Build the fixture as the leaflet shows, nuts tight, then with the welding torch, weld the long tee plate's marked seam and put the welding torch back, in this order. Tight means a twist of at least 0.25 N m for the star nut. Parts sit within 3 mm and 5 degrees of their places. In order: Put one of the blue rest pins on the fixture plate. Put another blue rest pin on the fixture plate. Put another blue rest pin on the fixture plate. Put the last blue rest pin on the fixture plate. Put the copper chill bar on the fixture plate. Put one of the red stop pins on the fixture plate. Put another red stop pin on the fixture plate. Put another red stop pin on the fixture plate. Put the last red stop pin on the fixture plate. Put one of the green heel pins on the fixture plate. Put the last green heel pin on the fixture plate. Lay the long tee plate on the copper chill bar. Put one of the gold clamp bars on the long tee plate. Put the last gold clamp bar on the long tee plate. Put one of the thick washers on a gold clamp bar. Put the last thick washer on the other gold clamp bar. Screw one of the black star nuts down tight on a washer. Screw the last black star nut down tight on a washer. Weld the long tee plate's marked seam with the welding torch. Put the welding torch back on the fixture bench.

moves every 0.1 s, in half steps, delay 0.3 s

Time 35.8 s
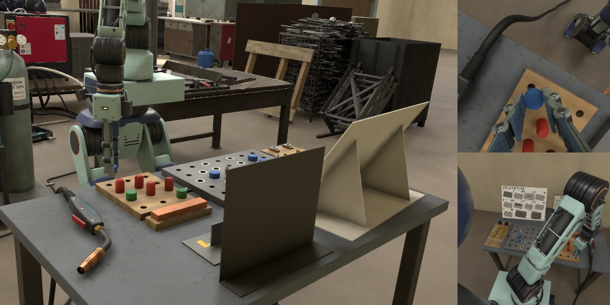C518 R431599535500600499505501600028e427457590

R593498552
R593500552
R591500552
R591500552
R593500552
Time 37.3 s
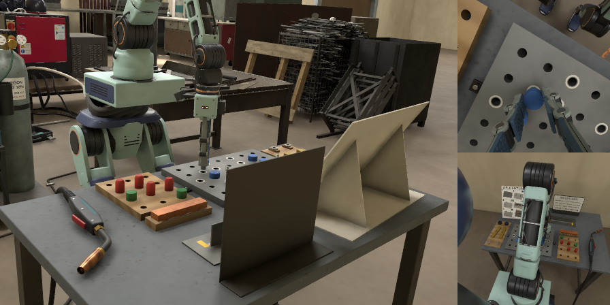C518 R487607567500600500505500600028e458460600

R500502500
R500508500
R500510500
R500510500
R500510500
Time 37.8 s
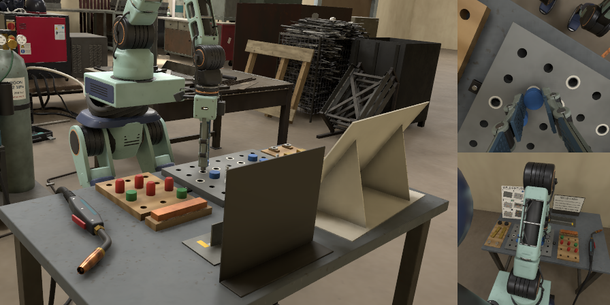C518 R486607567500600500505500600028e458460599

R500512500
R500512500
R500510500
R500508500
R500506500
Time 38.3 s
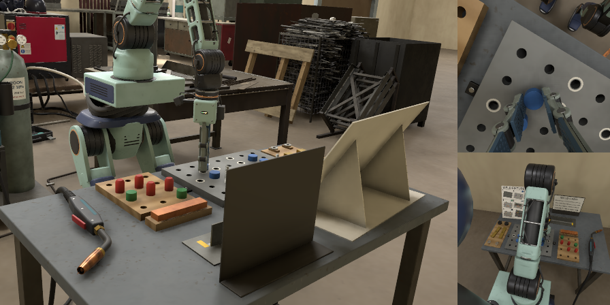C518 R486611567500600500505500600028e460462597

hold
hold
R500500500
hold
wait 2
R500500500500500500511
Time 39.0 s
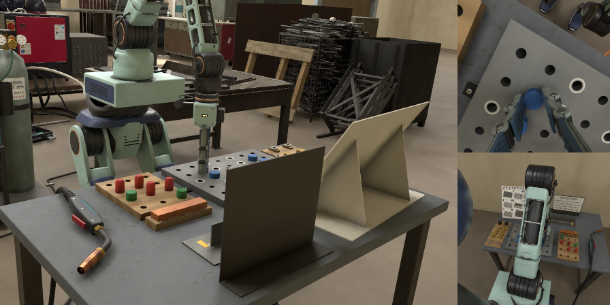C518 R486612567500600500505500600028e460463597

hold
hold
hold
R500498500
R500484500500494500500
R499466498500488500500
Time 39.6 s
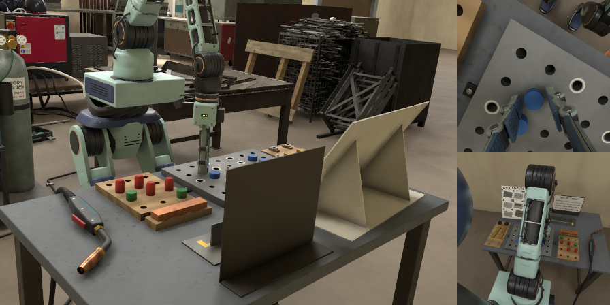C518 R486612567500600500505500600040e460463597

R496448478500478500500
R494440450500470500503
R490460420500468500500
R486484398500468500500
R484500391502468501500
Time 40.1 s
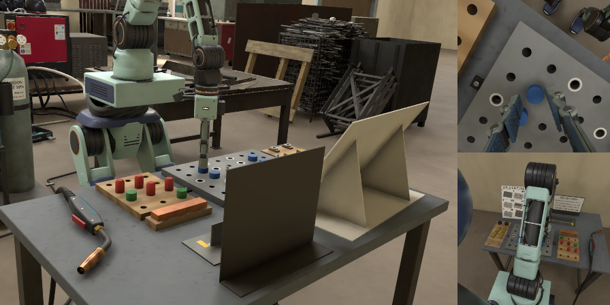C518 R486603564500600499493501600040e454458599

R483502387500468500500
R485500389498468499500
R485500389498470499500
R485500389498470499500
R483502389498468499500
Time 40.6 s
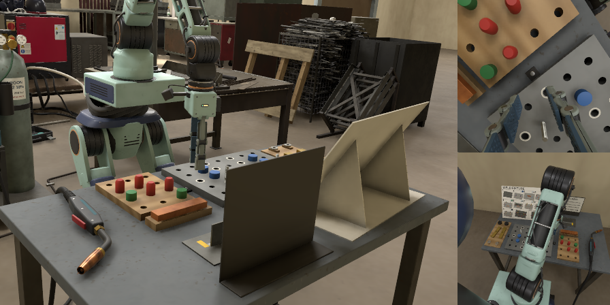C518 R482600533500600500460500592043e447466584

R484504391498468499500
R486508400498470499500
R490522428498480499500
R496534465498492499500
R501526490
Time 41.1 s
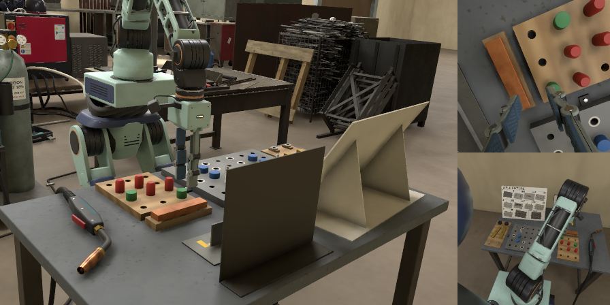C518 R478600504500600500435500576043e442483568

R502510499
hold
hold
R500516500
R498532501
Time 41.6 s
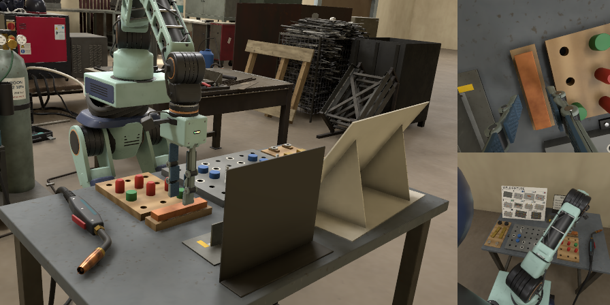C518 R477605499500600500432500574043e442489565

R499534502500502500500
R500524500
R500512500
hold
hold
